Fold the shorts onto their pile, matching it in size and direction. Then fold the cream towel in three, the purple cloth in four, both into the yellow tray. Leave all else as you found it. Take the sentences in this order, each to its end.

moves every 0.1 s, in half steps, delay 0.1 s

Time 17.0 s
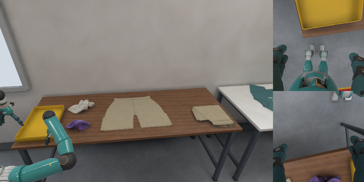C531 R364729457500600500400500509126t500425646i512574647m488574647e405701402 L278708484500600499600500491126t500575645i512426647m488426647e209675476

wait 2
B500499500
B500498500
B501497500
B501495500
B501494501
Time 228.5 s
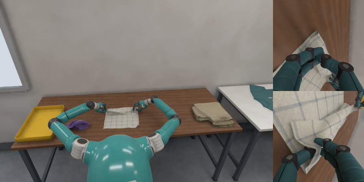C531 R491757590423561517440421513000t500495645i512499646m488502647e574730516 L424751582536567565533426558000t500501643i512502644m488500646e349717492

R500496503 L496480531
R500496503 L497482533
R499494504 L497484536
R499492504 L496490537
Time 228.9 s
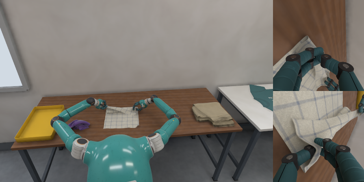C531 R491756591423561517440421513000t500495645i512499646m488502647e574729516 L424746589536567565532426559000t500501643i512502644m488500646e352716496

R499494504 L496494540
R500494506 L495494544
R500494508 L495492547
R499492510 L496494548
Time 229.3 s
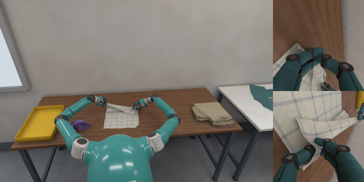C531 R491755592423561517440421513000t500495645i512499646m488502647e573729517 L423745598536567565532426559000t500501643i512502644m488500646e357716500

R499494510 L495496547
R499494507 L496496537e528494523
R499496504 L497498527e521490516
L499500513e509498505
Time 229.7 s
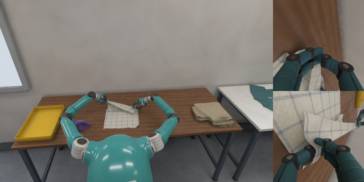C531 R490753594423561517440421513000t500495645i512499646m488502647e571728518 L422744608536567565533426559000t500501643i512502644m488500646e364716505

L500502500
R503504497 L502510480
R504508493 L503514467
R504508490 L504518460
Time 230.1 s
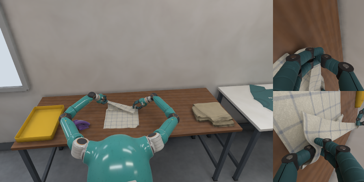C531 R491754594423561517440421513000t500495645i512499646m488502647e571728518 L422745606536567565532426558000t500501643i512502644m488500646e363716505

R504510490 L505522456
R502510491 L505522459
R501508493 L504522466
R501508493 L504522469
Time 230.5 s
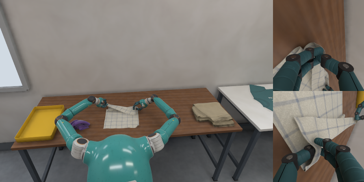C531 R491756591423561517440421513000t500495645i512499646m488502647e573729517 L423750597536567565532425558000t500501643i512502644m488500646e357717500

R503508494 L501524469
R503508494 L503526470
R501508493 L502526472
R500510494 L502528472
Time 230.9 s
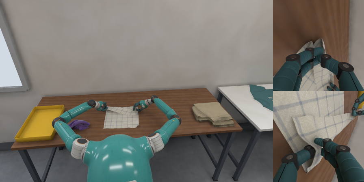C531 R492758590423561517440421513000t500495645i512499646m488502647e574730516 L424755590536567565532426558000t500501643i512502644m488500646e353719497

R501508496 L502528474
L501518484
R500502500
hold
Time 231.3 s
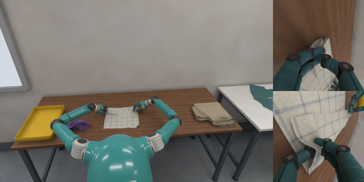C531 R492759589423561517440421513000t500495645i512499646m488502647e575731515 L424759586536567565532426558000t500501643i512502644m488500646e351721494

hold
hold
R500492503497506503500 L500480503503500500500
R499484507493512507500 L499460507506498497500e497482497
R498480511492514509500 L498452509507496495500e497480497
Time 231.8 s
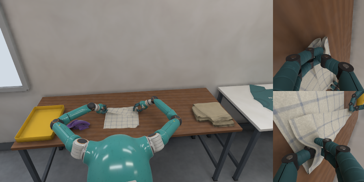C531 R492758590422560518442420516000t500495645i512499646m488502647e575731515 L424756587536566566532425557000t500501643i512502644m488500646e351721494

R498480514492514509500e501488501 L495454512510496495500e497486497
R499482516492516509500 L495456514510496495500
R499482516492516509500 L496458516508496497500
R498484517492514509500 L498460517508496497500
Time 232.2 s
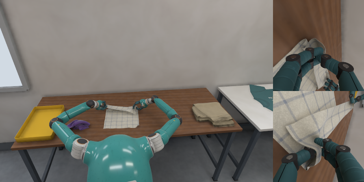C531 R491754593421556523450418527000t500495645i512499646m488502647e576729515 L423747589536560571527420553000t500501643i512502644m488500646e350717494

R497482519492514509500 L498462520510496495500
R497484519492516509500 L497466521510496495500
R498484520492516509500 L497466521510496495500
R498484520492514509500 L497466521508496497500
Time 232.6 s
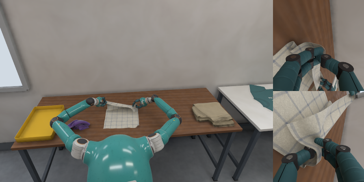C531 R491750597420552529459417538000t500495645i512500646m488501647e575728516 L423738594536554576523416549000t500501643i512502644m488500646e351716495

R499484521493510507500 L497468524506498497500
R497484524497506503500 L496468529
R497482527 L496468531
R498482528 L496468534
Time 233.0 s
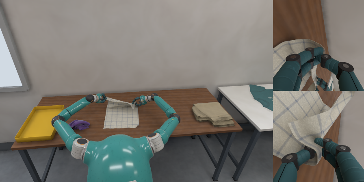C531 R490747602420550532465417543000t500495645i512500646m488501647e573728518 L422731600536551578521414546000t500501643i512502644m488500646e353715497

R497484530 L496472537
R497488530 L495480538e522488517
R498494528 L495488538
R500498527 L496496537
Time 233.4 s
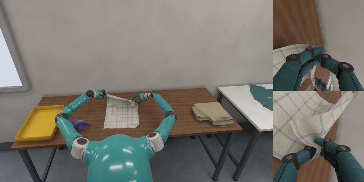C531 R490743609420550532465417543000t500495645i512500646m488501647e566726522 L421726608536551578521414546000t500501643i512502644m488500646e358713501

R500502527 L496504537
R498504526 L494508536
R498504526 L494510533
R498506526 L496514534
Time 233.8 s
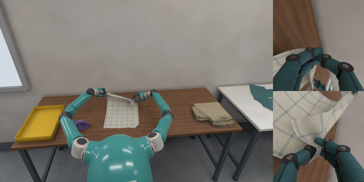C531 R489744614420551532465417543000t500495645i512500646m488501647e560726525 L420727616536551578521414546000t500501643i512502644m488500646e364713505

R500510524 L494518536
R500512524 L497524536
R498512523499502501500 L497530536
R498516520 L496536534
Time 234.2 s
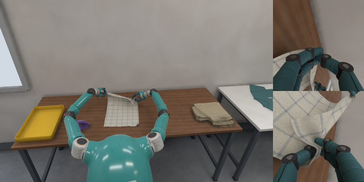C531 R489746620420550532465417543000t500495645i512500646m488501647e552726528 L420731624536551578521414546000t500501643i512502644m488500646e370715509

R499518521500500500500 L496540534
R499524521 L496546534
R498524520 L496548534
R499516513 L498532520
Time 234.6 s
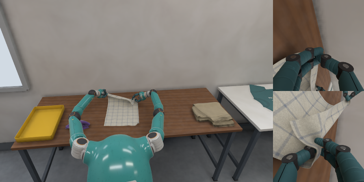C531 R489750624419550532465417543000t500495645i512500646m488501647e542725531 L419741631536551578521414546000t500501643i512502644m488500646e378720513

hold
hold
L500498500500498500500
L499500501
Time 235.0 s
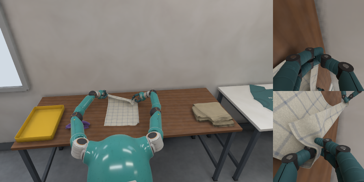C531 R489751625420550532465417543000t500495645i512500646m488501647e536723532 L419743633536550579521414546000t500501643i512502644m488500646e381722514

hold
hold
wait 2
R503496494 L502490483
R505494483 L503482467
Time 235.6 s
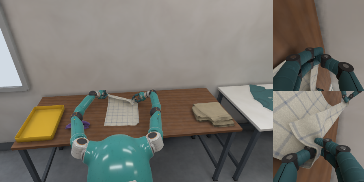C531 R488751625420550532465417543000t500495645i512500646m488501647e536723532 L419743632535551579520414546000t500501643i512502644m488500646e381721514

R505494474 L502484459
R503494476 L505488459
R503496479500502500500e550504487 L504492460
R503498479e546504485 L504492460500502500500
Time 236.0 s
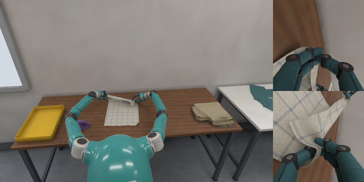C531 R489750621420550532465417543000t500495645i512500646m488501647e549727529 L420740624535550579520414546000t500501643i512502644m488500646e371720510

R503498476 L504494460
R503498476500498500500 L503498462
R505500477503494497500 L503502462497502500500
R502502477505490494500 L504504460496504502500
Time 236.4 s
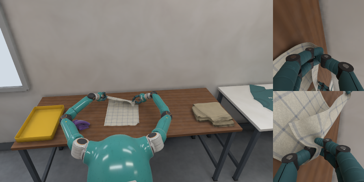C531 R490750615420551532464417543000t500495645i512500646m488501647e558728526 L420739615535551579521414546000t500501643i512502644m488500646e364719505

R502504477507488493500 L503508462494504503500e477488481
R502504477504488493500 L503512462494502503500
R502506477504490493500 L504514460494502503500
R502508477507490493500 L503518462493504502500
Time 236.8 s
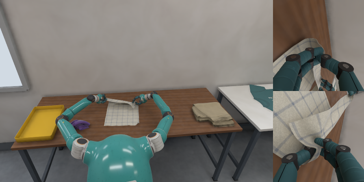C531 R490751610420554528457417536000t500495645i512500646m488501647e561728524 L421741607536554576523416549000t500501643i512502644m488500646e358718501

R502508477507488493500 L503518462493504502500
R503508479505488494500 L501520463494504503500
R503508479505490494500 L503520464494504503500
R502508480505490494500 L503520467494502503500
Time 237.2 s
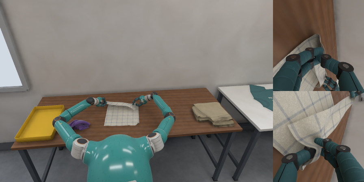C531 R491753605421556524450418529000t500495645i512500646m488502647e564729522 L421745598537558573526418551000t500501643i512502644m488500646e354718498

R501508482505490494500 L503520467494502503500
R501510482504492496500 L501524469494502503500
R503512481504492496500 L501526469494504503500
R503512481504492496500 L503528470493504502500
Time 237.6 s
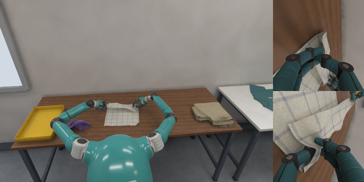C531 R491755601422559521445419522000t500495645i512499646m488502647e567730521 L422750591536561570529421554000t500501643i512502644m488500646e351719495

R502514483504492496500 L502528472493502502500
R501516484504492496500 L502530472493502505500
R501516484504492496500 L502532472493502505500
R501514484504492496500e508494497 L500530476494502503500
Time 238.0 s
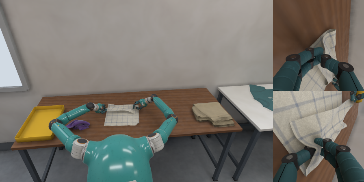C531 R491758597423561518442420516000t500495645i512499646m488502647e569731520 L422756585536566566532424557000t500501643i512502644m488500646e349720492

R501510490e507496495 L499520486
hold
hold
hold
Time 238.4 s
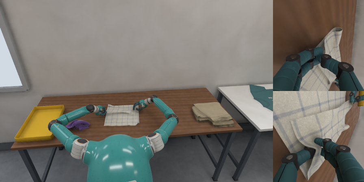C531 R491760595423561517440421514000t500495645i512499646m488502647e570731519 L422760582536567565533426558000t500501643i512502644m488500646e348721491

hold
R501498501t500520488i500485491m500482490 L500498500t500483489i500510494m500514491
R501496501t500505495i500500497m500497496 L500496500t500498496i500497499m500500497
R501494501t500488500i500513500m500515499 L499496499t500516501i500485501m500483500
R501494499t500482501i500519501m500520500 L499496499t500521502i500479502m500477501
R501494499t500479503i500525502m500520500 Lt500525504i500479503m500476502
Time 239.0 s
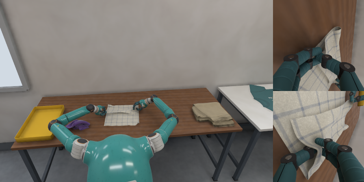C531 R491759596423562517440421514000t500494643i512502644m488506646e570730519 L422759582536567565533426558000t500502641i512498643m488498644e348720491

R500496500t500488501i500516501m500511500 L501496499i500487502m500486501
R501496501t500496500i500507500m500504500 Lt500505501m500496501
R500496500i500501500 L499496499
R500494500t500501500i500499500 Lt500498500
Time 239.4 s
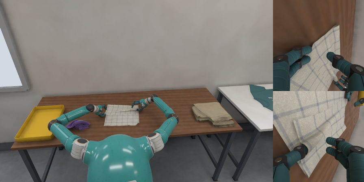C531 R492758596423562517440421514032t500475645i512524646m488523646e570730519 L422759582536567565533426558032t500526645i512478646m488475646e348720491

R501494499 L500496500m500501500
R503496500
R501496501 L500496500
hold
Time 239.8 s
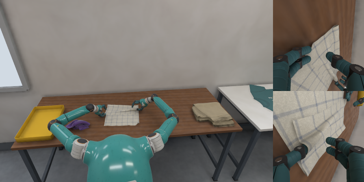C531 R492757596423562517440421514031t500476645i512523646m488524646e570729519 L422758582536567565533426558030t500524645i512477646m488476647e348720491

hold
hold
R520500499t500491500i500509500m500509500 L492500488t500509500i500491500m500492500
R541500497t500490500i500510500 L486498477t500510500i500490500m500491500
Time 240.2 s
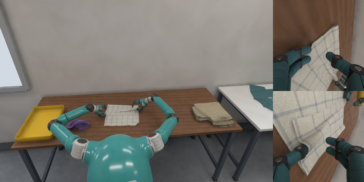C531 R492757596423562517440421514031t500475645i512523646m488524646e570729519 L422758581536567565533426558031t500525645i512477646m488476647e348720491

R549498496 L483496474m500492500
R544496497 L485494475i500496500e482482475
R538496497 L488492475
R534496493m500501500 L490490475
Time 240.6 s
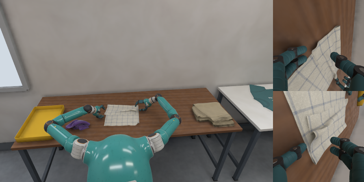C531 R502756595423562517440421514050t500466645i512533647m488532646e574729516 L418757576536567565533426558049t500534645i512468647m488468647e344717486

R528494490498502493500 L490490475496496502500
R525490490497504489500 L492486476492492503500
R521480489497506486500 L496478478487490505500
R522474488496508483500 L496472480485488505500
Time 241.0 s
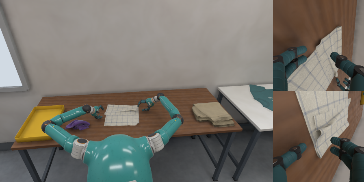C531 R508755593427566518436425516050t500466645i512533646m488533646e578727514 L416754570532570564532429563050t500534645i512468647m488467647e342714483

R518466484496508483500e514460491 L498468479483488506500
R515460484495508485500e511458491 L498464479485488508500
R511454483495508485500 L501460479485488508500
R508456483495508485500 L501460482486490506500
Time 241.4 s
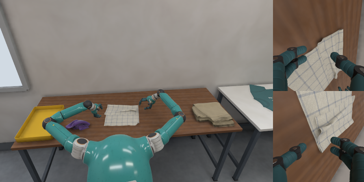C531 R512747590437575520429434523050t500466645i512533646m488533646e581719512 L415747566523578558529438573050t500534645i512467647m488467647e344710485

R505472488497504489500 L500474489492494503500
R501490496
L500500500
hold
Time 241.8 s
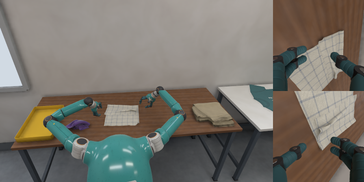C531 R513742588442579520425439526050t500466645i512533646m488533646e581714511 L415742563519582554527442577050t500534645i512467647m488467647e345707487

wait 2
L501500501
hold
L501500501
hold
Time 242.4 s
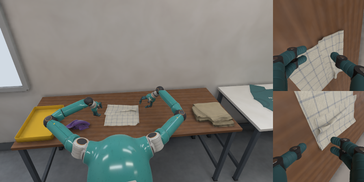C531 R513742588442579520425439526050t500466645i512533646m488533646e581714511 L416742564519582554527442577050t500534645i512467647m488467647e346707487

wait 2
B504499500
B516498500
B531496499
R500506508 B545494499
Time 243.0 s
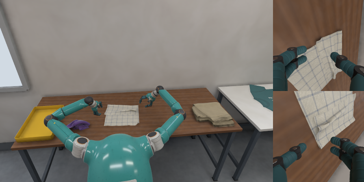C531 R513741591442579520425439525050t500466645i512533646m488533646e581714514 L416742567519581555527442577050t500534645i512467647m488467647e346707490

B552492498
B553492498
B546493499
B534495500
